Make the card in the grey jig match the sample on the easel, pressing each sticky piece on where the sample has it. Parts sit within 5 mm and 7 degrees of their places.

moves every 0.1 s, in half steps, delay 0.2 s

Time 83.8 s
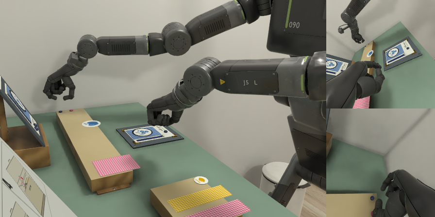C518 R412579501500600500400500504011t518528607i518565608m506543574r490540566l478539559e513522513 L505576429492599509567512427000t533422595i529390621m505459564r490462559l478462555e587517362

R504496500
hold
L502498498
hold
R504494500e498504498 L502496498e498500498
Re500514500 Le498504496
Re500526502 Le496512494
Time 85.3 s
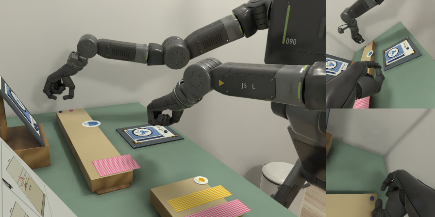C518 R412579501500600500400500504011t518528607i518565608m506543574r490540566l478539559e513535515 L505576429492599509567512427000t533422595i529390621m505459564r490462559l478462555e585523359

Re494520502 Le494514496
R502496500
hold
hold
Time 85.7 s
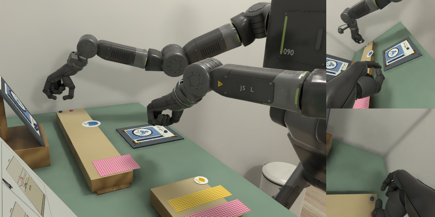C518 R412579501500600500400500504011t518528607i518565608m506543574r490540566l478539559e512542516 L505576430492599509567512427000t533422595i529390621m505459564r490462559l478462555e584527357

hold
R504500498
R502508498
R502518498
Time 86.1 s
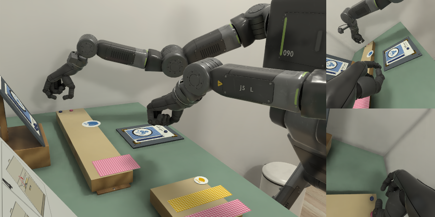C518 R412579501500600500400500504011t518528607i518565608m506543574r490540566l478539559e512542516 L505576430492599509567512427000t533422595i529390621m505459564r490462559l478462555e584527357

R500530498
R500540498
R500540498
R502536500
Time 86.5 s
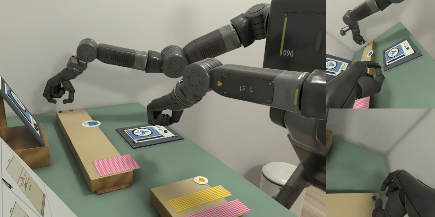C518 R411583501500600500400500504011t518528607i518565608m506543574r490540566l478539559e512542516 L505576430492599509567512427000t533422595i529390621m505459564r490462559l478462555e584527357

R502526500
R504520500
hold
R504502498
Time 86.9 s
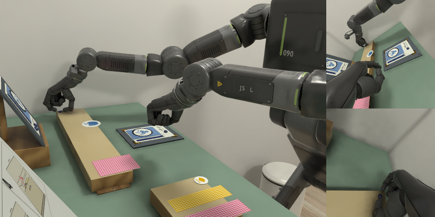C518 R411591501500600500400500504011t518528607i518565608m506543574r490540566l478539559e513543515 L505576430492599509567512427000t533422595i529390621m505459564r490462559l478462555e584527357

hold
hold
Rt500505500i500495500
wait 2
R504502500i500496500
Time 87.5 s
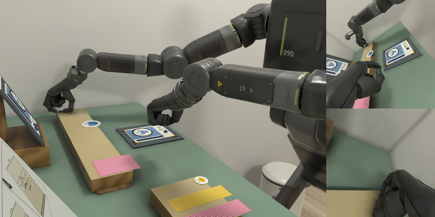C518 R411591501500600500400500504009t517529606i518564607m506543574r490540566l478539559e513543514 L505576430492599509567512427000t533422595i529390621m505459564r490462559l478462555e584527357

Rt500501500i500496501
Rt500502500i500496501
Rt500503500i500496501
Rt500500499i500499500
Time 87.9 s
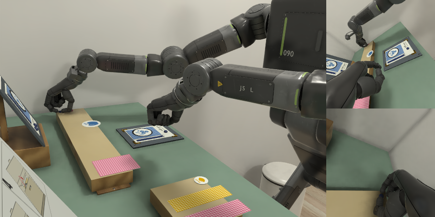C518 R411591501500600500400500504002t517534606i518558607m507543574r490540566l478539559e513543514 L505576430492599509567512427000t533422595i529390621m505459564r490462559l478462555e584527357

Rt500501499i500498499m500500498r500500498l501500499
Rm500500497r500500497l501500498
R506498500t500503499m500500497l501500497
R506490500m500500497r500500497
R506474500m500500497r500501498l500501498
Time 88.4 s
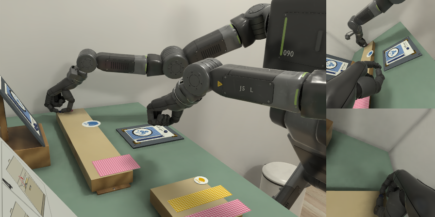C518 R411591501500600500400500504002t517534606i518557607m507543572r490540563l479539557e513543514 L505576430492599509567512427000t533422595i529390621m505459564r490462559l478462555e584527357

R506454498i500497499
R525452492 L504498498
R559468484
R590486478
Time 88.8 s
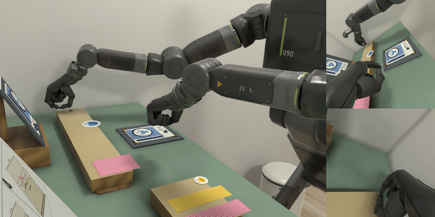C518 R411586501500600500400500504001t517534606i518557608m507543569r490541561l479540555e513543515 L505576430492599509567512427000t533422595i529390621m505459564r490462559l478462555e584527357

R606494473
R614498470
R616500468500498498500
R616500470
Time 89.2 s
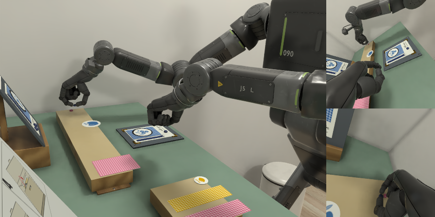C518 R428583496499600500400499504001t517534606i518557608m507543569r490541561l479540555e522556520 L505576429492599509567512427000t533422595i529390621m505459564r490462559l478462555e584527357

R616502468
R616502468500500498500
R616500468
R616502468
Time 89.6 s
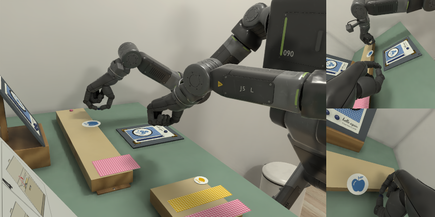C518 R450584490499600500400499504001t517534606i518557608m507543569r490541561l479540555e535569525 L505576429492599509567512427000t533422595i529390621m505459564r490462559l478462555e584527357

R612506469
R610510469
R608514471
R606518471
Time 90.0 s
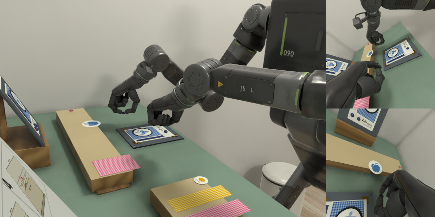C518 R473585485499600500400499504001t517534606i518557608m507543569r490541561l479540555e548577526 L505576429492599509567512427000t533422595i529390621m505459564r490462559l478462555e584527357

R606522471
R602522471
R598522474
R586520478e556514506
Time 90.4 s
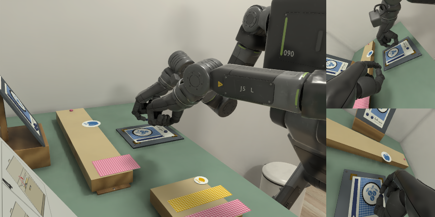C518 R493588479500600500400500504001t517534606i518557608m507543569r490541561l479540555e561582527 L505576429492599509567512427000t533422595i529390621m505459564r490462559l478462555e584527357

R561514484
R537508490
R516502495
hold
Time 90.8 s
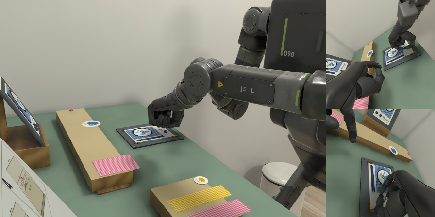C518 R508592475500600500400500504001t517534606i518557608m507543569r490541561l479540555e573585528 L505576429492599509567512427000t533422595i529390621m505459564r490462559l478462555e584527357

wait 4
R500500500
R498500502
hold
hold
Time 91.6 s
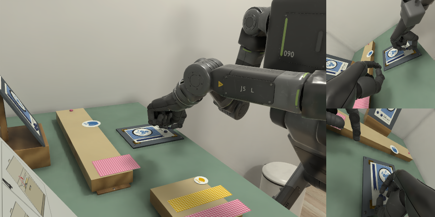C518 R509592475500600500400500504001t517534606i518557608m507543569r490541561l479540555e574585528 L505576429492599509567512427000t533422595i529390621m505459564r490462559l478462555e584527357

hold
R500506498
R500514498
R500522498
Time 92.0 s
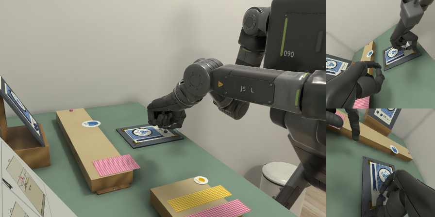C518 R509593475500600500400500504001t517534606i518557608m507543569r490541561l479540555e574585528 L505576429492599509567512427000t533422595i529390621m505459564r490462559l478462555e584527357

R500524498
R500522498
R500516500
hold
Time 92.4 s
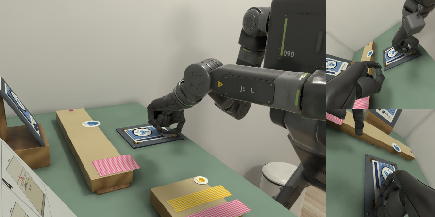C518 R508597475500600500400500504001t517534606i518557608m507543569r490541561l479540555e576585529 L505576429492599509567512427000t533422595i529390621m505459564r490462559l478462555e584527357

R502502500
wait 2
Rt500501500i500498499
R502500500t501500500i500499500
Rt500499500i500501500
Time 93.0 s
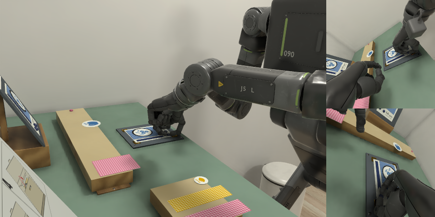C518 R508598475500600500400500504001t517534606i518557608m507543569r490541561l479540555e577585529 L505576429492599509567512427000t533422595i529390621m505459564r490462559l478462555e584527357

Rt500498500i500502500
Rt500497501i500503500
Rt500496501i499504500
Rt500493501i499508500m500500502r500500502l500500502
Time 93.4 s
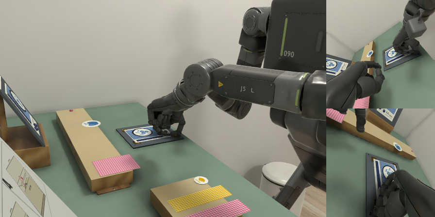C518 R508598475500600500400500504003t518533606i519558607m507543569r490541561l479540555e577585529 L505576429492599509567512427000t533422595i529390621m505459564r490462559l478462555e584527357

Ri499508500m500500504
Rt500494501i499508501m500501503
Rm500500502r500500502l500500502
R496498500i499507502m500500502
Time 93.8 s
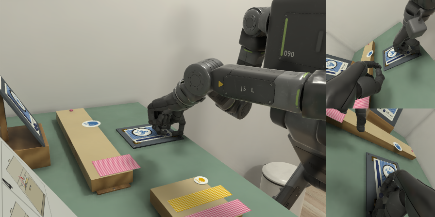C518 R509598475500600500400500504010t517528606i518562606m507543571r491541563l479540557e577585529 L505576429492599509567512427000t533422595i529390621m505459564r490462559l478462555e584527357

R496496500i498508503r499500502
R498494500l500499501 L502500504
R496494500i498509503r500499501 L505504514
R500488500t500502500i500499500 L514512533
R500480500t500504500i501496500 L522520556
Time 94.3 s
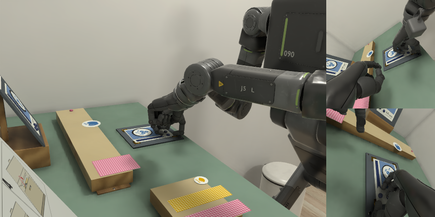C518 R508598475500600500400500504017t517525607i517570609m507543574r490541566l478540559e577585529 L506576430492599509567512427000t533422595i529390621m505459564r490462559l478462555e584527357

R498462504i501495499 L529526574
R491444513 L532530584
R474436534 L534530588
R454444559i500499500e450486523 L536532591
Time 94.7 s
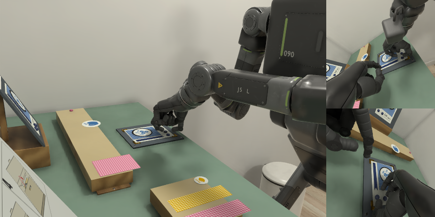C518 R508593475500600500400500504011t517528607i518566608m507543574r490540566l478539559e575585528 L510581441492599509567512427000t533422595i529390621m505459564r490462559l478462555e582530360

R441456578 L531536578500498502500
R436460584 L524542560
R436460584 L516548535
R436456582 L507544515
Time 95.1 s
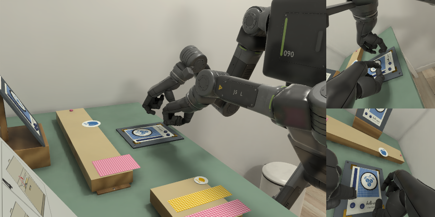C518 R498583487500600500400500504010t517529607i518565608m507543574r490540566l478539559e566583531 L516588458491599509568512427000t533422595i529390621m505459564r490462559l478462555e578537369

R438458582 L502536502
R438458582 L500528496
R441460580 L502518498
R443462574
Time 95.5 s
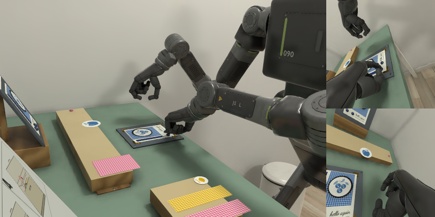C518 R486575504500600500400500503010t517529607i518565608m507543574r490540566l478539559e558579538 L517596461491599509568512427000t533422595i529390621m505459564r490462559l478462555e579543373

R454470559
R467478542 Li500503501
R482488523
L502508496
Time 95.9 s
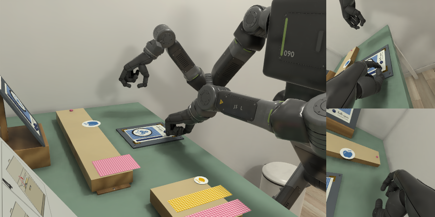C518 R475569517500600500400500503010t517529607i518565608m507543574r490540566l478539559e551573544 L517597461490599510568514428000t533422595i529388621m505459564r490462559l478462555e580545373

Li500503501
hold
R500498498 Li500504502
hold
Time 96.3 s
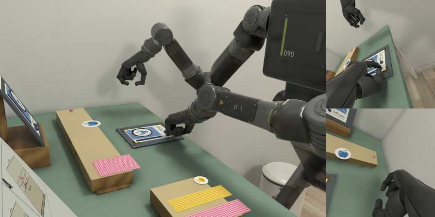C518 R474568520500600500400500504010t517529607i518565608m507543574r490540566l478539559e549572545 L517597461490599510567515428000t533422595i529389620m505459564r490462559l478462555e580545373

hold
R500498498 Li499505502
hold
Li499505502
R500498498
Li500506502
hold
R500498498 L502506496
L502494496
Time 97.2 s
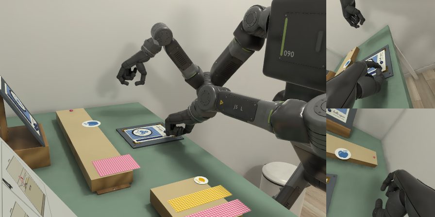C518 R474568519500600500400500504010t517529607i518565608m507543574r490540566l478539559e549572545 L517597461490599511567515428000t533422595i529389621m505459564r490462559l478462555e580545373

L500480500
L493476518e477480514
L488482535i500501501
L488500531i500497499
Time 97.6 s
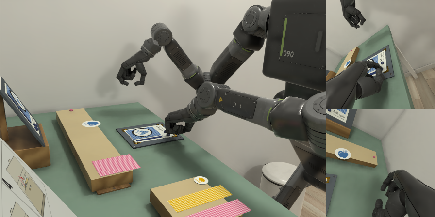C518 R473568519500600500400500504010t517529607i518565608m507543574r490540566l478539559e549572545 L517595461491599509568513428000t533422595i529394623m505459564r490462559l478462555e579544372

L495514518i500496499
L500522504i500497499
L502522500
L502516498i500499499
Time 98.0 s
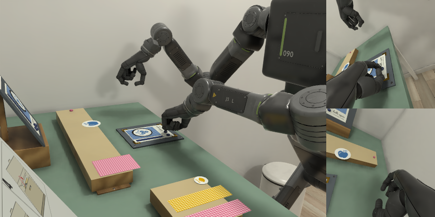C518 R473568519500600500400500504010t517529607i518565608m507543574r490540566l478539559e549572545 L514596467491599509568512427000t533422595i529391622m505459564r490462559l478462555e576543377

hold
Li500502500
Li500503501
hold
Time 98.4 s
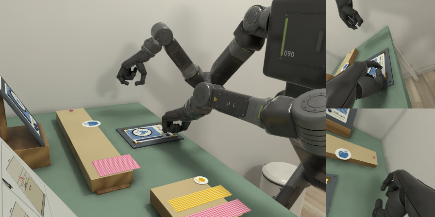C518 R474568519500600500400500504010t517529607i518565608m507543574r490540566l478539559e549572545 L514597467490599510567514428000t533422595i529388620m505459564r490462559l478462555e576545378

L502500496
L502488496
L499468488i500503502
L494446474i500503502
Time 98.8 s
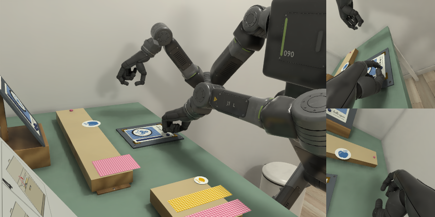C518 R474568519500600500400500504010t517529607i518565608m507543574r490540566l478539559e549572545 L514597467490599510568514428000t533422595i529388620m505459564r490462559l478462555e576545378

L488438447i500501501
L481446419i500499500
L477456398i500499499
L475460392
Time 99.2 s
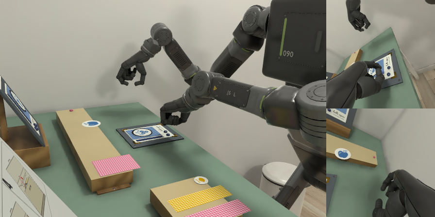C518 R473568519500600500400500504010t517529607i518565608m507543574r490540566l478539559e549572545 L512587460491599509568513427000t533422595i529391622m505459564r490462559l478462555e576539374

L475462394e526456448
L476466402
L481470421
L488478443
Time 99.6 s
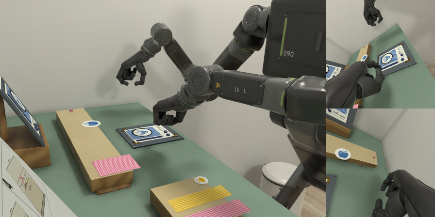C518 R473568519500600500400500504010t517529607i518565608m507543574r490540566l478539559e549572545 L507580439491599509568513427000t533422595i529390621m505459564r490462559l478462555e581531362

L494488468
L499494486
hold
hold
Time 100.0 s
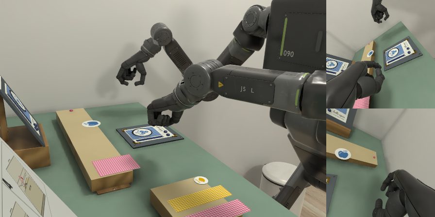C518 R473568519500600500400500504010t517529607i518565608m507543574r490540566l478539559e549572545 L505577429491599509568513427000t533422595i529390621m505459564r490462559l478462555e584527357

hold
hold
hold
hold
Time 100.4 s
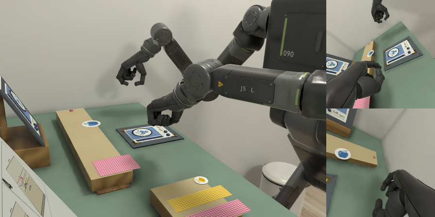C518 R473568519500600500400500504010t517529607i518565608m507543574r490540566l478539559e549572545 L505576429491599509568512427000t533422595i529390621m505459564r490462559l478462555e584527357

hold
hold
hold
hold
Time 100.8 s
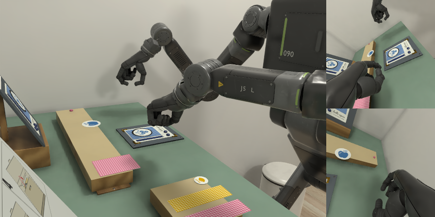C518 R473568519500600500400500504010t517529607i518565608m507543574r490540566l478539559e549572545 L505576429491599509568512427000t533422595i529390621m505459564r490462559l478462555e584527357

done
